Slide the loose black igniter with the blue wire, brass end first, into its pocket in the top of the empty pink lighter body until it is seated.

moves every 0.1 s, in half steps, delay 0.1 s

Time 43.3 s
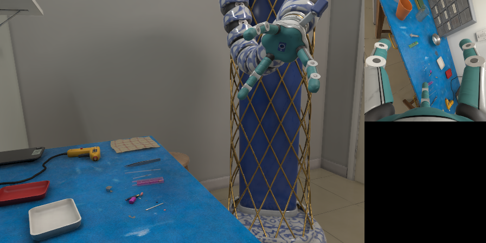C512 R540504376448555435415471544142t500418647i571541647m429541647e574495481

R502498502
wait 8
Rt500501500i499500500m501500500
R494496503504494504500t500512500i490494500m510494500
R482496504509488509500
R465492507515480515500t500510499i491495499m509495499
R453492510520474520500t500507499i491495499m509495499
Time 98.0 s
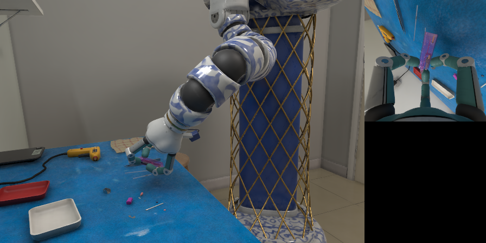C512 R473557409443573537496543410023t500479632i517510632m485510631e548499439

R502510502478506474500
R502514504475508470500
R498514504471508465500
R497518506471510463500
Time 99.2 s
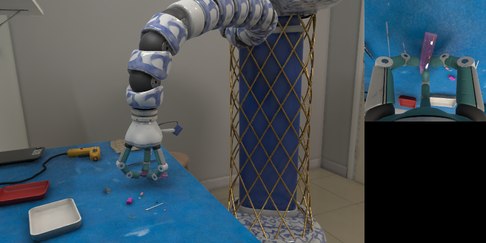C512 R474567409493600505495505400023t500479632i517510632m485509631e519463449

R498514500489504487500
R502520504
R503520506m499499500
R504514504
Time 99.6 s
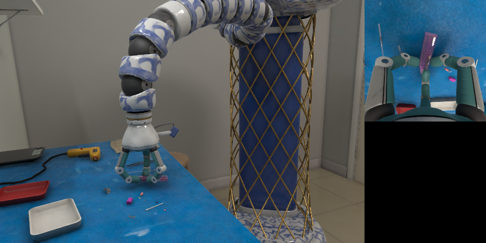C512 R474570409500600500493500400023t500479632i517510632m485509631e510462452

R502508502
hold
hold
R502498500
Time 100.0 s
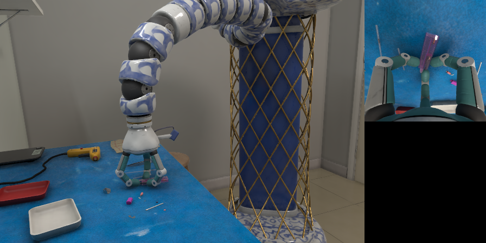C512 R474571409500600500493500400023t500479632i517510632m484509632e509463452

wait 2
Rt500504499i496496498m503497499
Rt500508496i491492494m509494494
Rt500513492i484489488m515490488
Rt500515491i483488486m515491488
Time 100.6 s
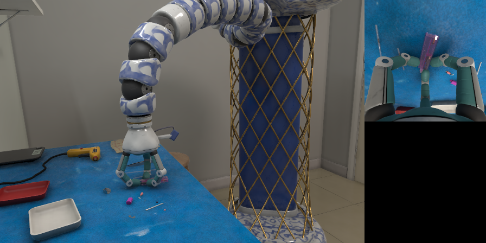C512 R474571409500600500493500400021t500480632i516510632m486508631e509463452

R502498502t500516490i484487486m512492491
Rt500514492i489488491m508495496
Rt500512493i492489493m504496498
hold
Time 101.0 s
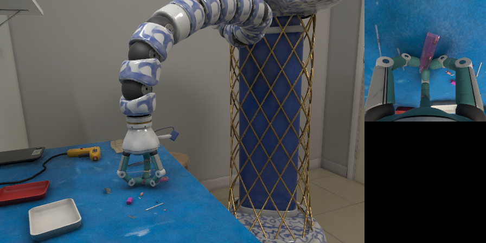C512 R474571409500600500493500400015t500481632i512510631m490506629e509463452

Ri492488493
hold
hold
hold
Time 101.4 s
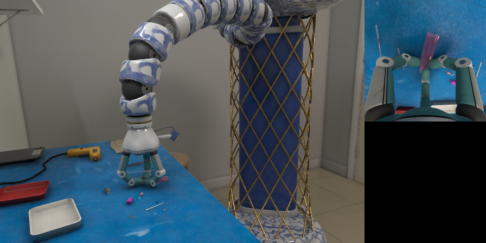C512 R474571409500600500493500400016t500481632i513510631m490506629e509463452

Rt500509495i493492495m503497498
Rt500503499i498497499m501499500
Rt500499500i501500500m499501500
Rt500498500i501501500m499501500
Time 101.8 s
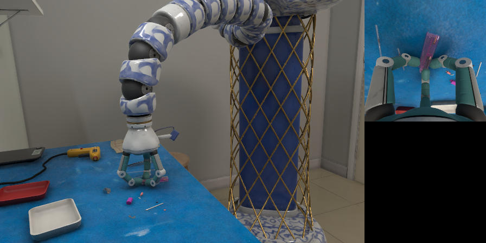C512 R474571409500600500493500400017t500480633i513510632m489507630e509463452

hold
hold
Rt500493500i506502500m492504500
Rt500492500i509503500m489505501
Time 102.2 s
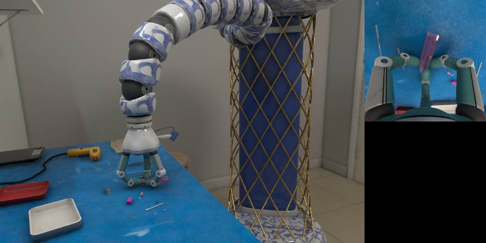C512 R474571409500600500493500400021t500478632i515511632m488508630e509463452

Rt500495500m487506502
Rt500499500i504501501m490505502
Rt500501500m496502501
Rt500502500m501499501
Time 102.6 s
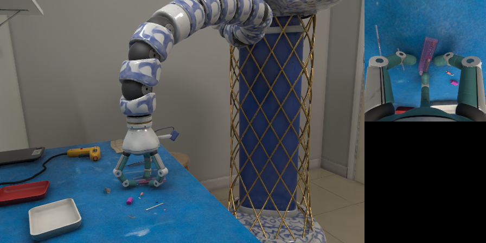C512 R474571409500600500493500400040t500472632i523514632m475514632e509463452

hold
Rm503499500
hold
hold
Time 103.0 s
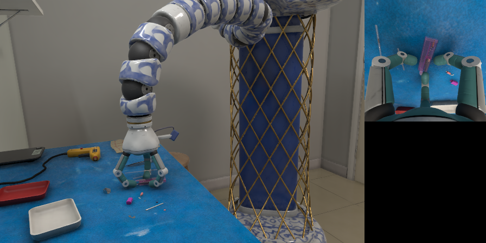C512 R474571409500600500493500400037t500474632i523514633m477514633e509463452

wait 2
R500496500t500499500i501500500m499500500
R498492500i502500500
R496486500t500499500i501500500
R494478499t500495500i504502500m496502500
R486470499e508498501
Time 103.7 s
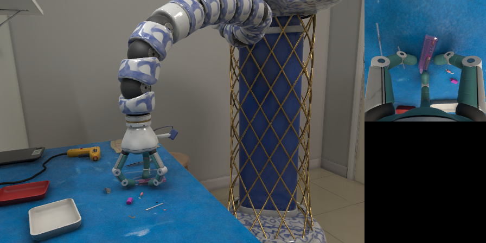C512 R473570409500600499493499400041t500471633i525514633m476514633e509462452

R476464496500500502500t500496501i504503502m495503502e511508495
R459466492499500508500t500495506i506504507m493504507e511514493
R441470486497500514500t500495505i505503506e501514492
R433478486497500514500t500493508i506504508m494504508e489522489
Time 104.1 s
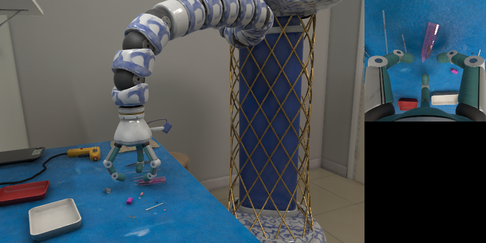C512 R466564407497600499493498400057t500465637i532518638m468518638e510463451

R437486488t500495506e483534488
R457492492
Ri501500501
hold
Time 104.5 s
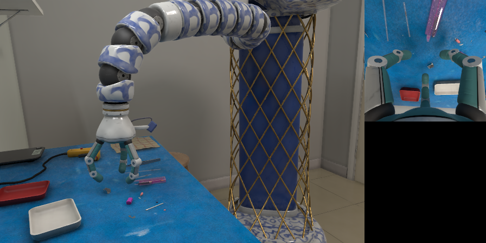C512 R458563405493600498493498400066t500460643i536521643m464521643e508467450

hold
Rt500499500
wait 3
Re500512498
Re508520501
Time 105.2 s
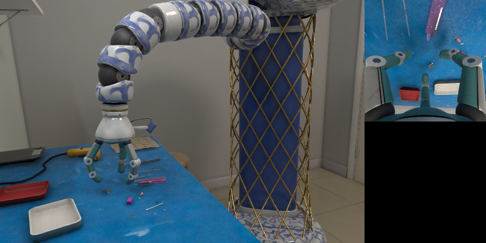C512 R458563405493600498493497400067t500459643i536521643m464521643e508467450

Re510528501
hold
Re508532501
hold
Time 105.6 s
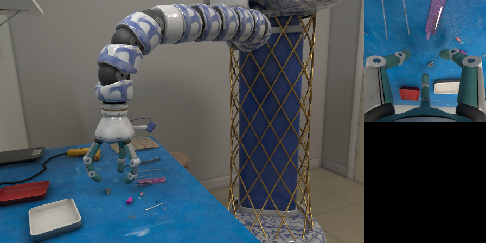C512 R457563405493600498493497400067t500459643i536521643m464521643e509470450

hold
hold
hold
Re503552512
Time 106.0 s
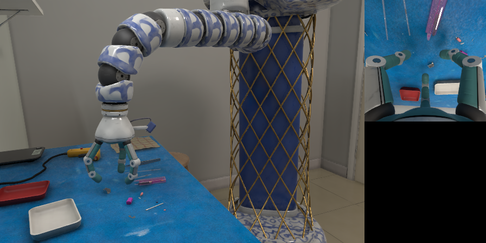C512 R457563405493600498493497400067t500459643i536521643m464521643e510473450

Re501560514
Re501566514
Re497552516
Re493538513
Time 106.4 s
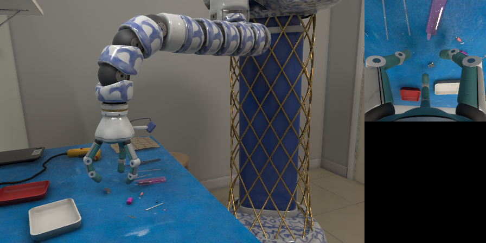C512 R457563405493600498493498400067t500459643i536521643m464521643e510482452

Re489532511
Re489530513
Re487530511
Re487528513
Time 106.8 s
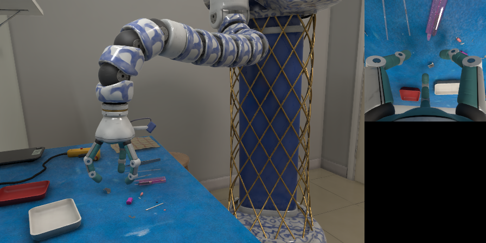C512 R458563405493600498493498400067t500459643i536521643m464521643e509486454

R502498500e485528513
Re483526510
Re483524512
Re481526512
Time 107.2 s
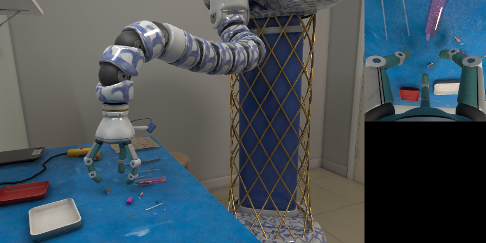C512 R458563405493600498493497400067t500459643i536521643m464521643e507491456

Re481526514
Re479522510
Re479522512
Re479522512
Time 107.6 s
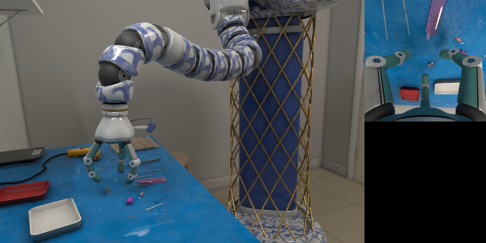C512 R458563405493600498493497400067t500459643i536521643m464521643e503495459

Re479522512
Re479520510
Re477520508
hold
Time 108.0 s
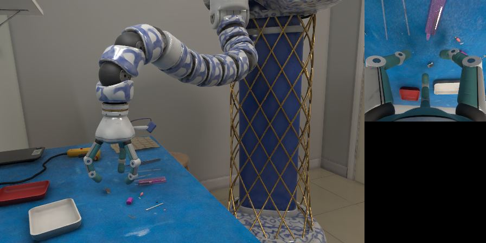C512 R457563405493600498493497400067t500459643i536521643m464521643e500499461

Re481516506
R502498502e481518508
Re479520508
R504500502t500498502i502501503m498501503e481520506
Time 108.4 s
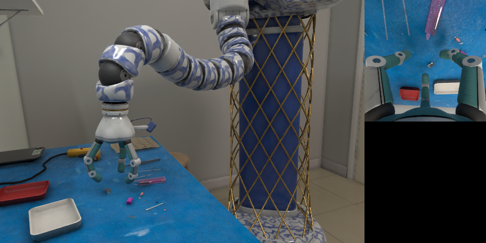C512 R457563405493600498493497400067t500459643i536521643m464521643e498501462

R504492502496500502500t500489503i509506503m490505503e486514517
R504482504491500505500e491508527
R503466506485500509500e487504549
R505450507477500512500i503501500e475504572
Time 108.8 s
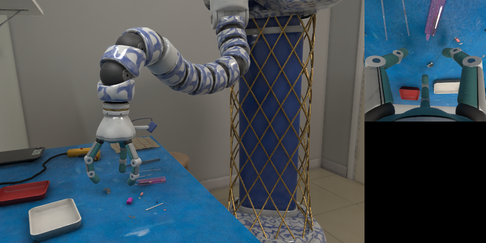C512 R458562405491599495493495400085t500449646i543526646m456525646e495504466

R505442507474500516500
R507444509472500515500
R510448505474498516500e463512573
R505460507479498512500e465516557
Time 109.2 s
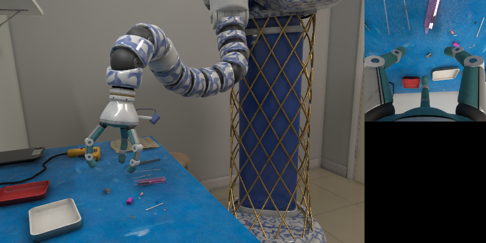C512 R458553406482597481494480402088t500448646i545526646m455526646e489505480

R506472505485500507500e475516536
R504484502492500503500
hold
hold
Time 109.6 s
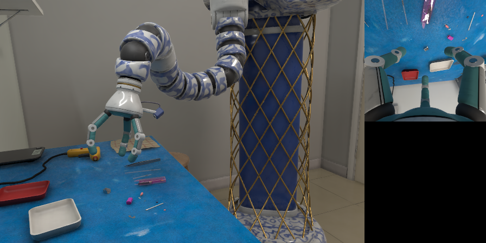C512 R459548406478594473496472404088t500448646i545526646m455526646e486507485

R502496502
hold
hold
R502498500
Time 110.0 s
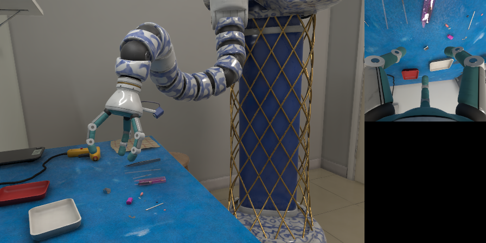C512 R458548406478594473495471404088t500448646i545526646m455526646e486507485

hold
hold
hold
hold
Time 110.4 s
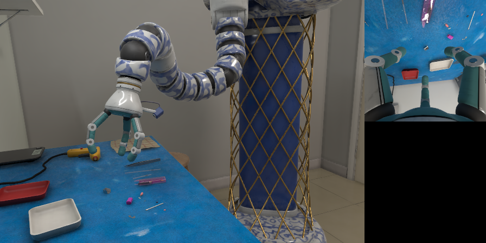C512 R458548406478594473496471404088t500448646i545526646m455526646e486507485

hold
hold
hold
hold
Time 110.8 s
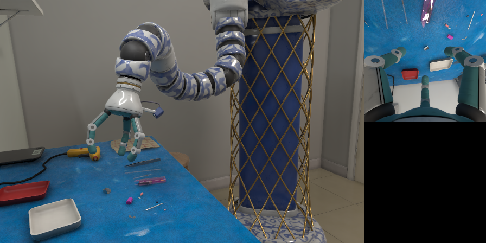C512 R458548406478594473496471404088t500448646i545526646m455526646e486507485

done
